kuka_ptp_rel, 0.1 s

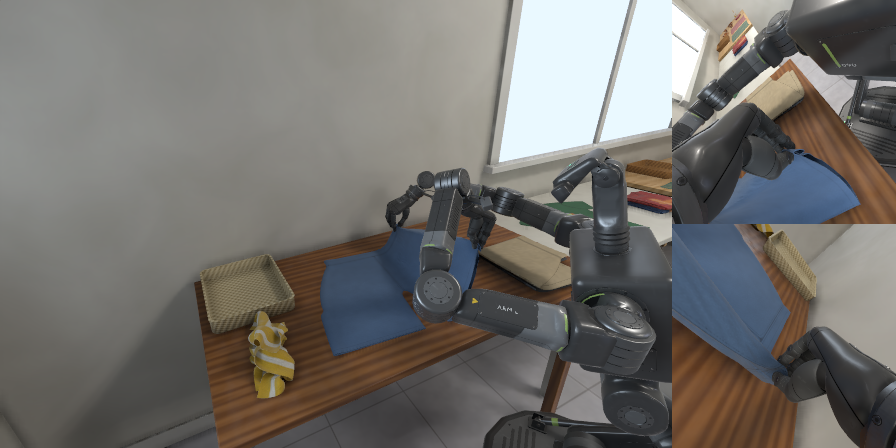R joints 106 42 -75 59 101 -65 -41, 717 -280 105, 19 -4 -98, 61 79 8, 0, tips 19 39 122, 22 53 126, 3 45 125, -12 47 121, -28 49 109. L joints 109 15 -55 96 122 -95 -32, 370 -28 228, 0 0 -100, 59 81 0, 0, tips 13 -36 123, 22 -48 125, 3 -47 126, -13 -47 121, -27 -49 110. Torso joints 129. Base. Camera 265 907 701, 48 -77 -41, -86 -51 -5

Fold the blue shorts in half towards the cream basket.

R: PTP_REL {A1 0.28, A2 -0.60, A3 0.04, A4 -0.67, A5 -0.08, A6 -0.22, A7 0.00}
L: PTP_REL {A1 0.16, A2 0.53, A3 0.42, A4 -0.96, A5 0.35, A6 -1.08, A7 -0.85}
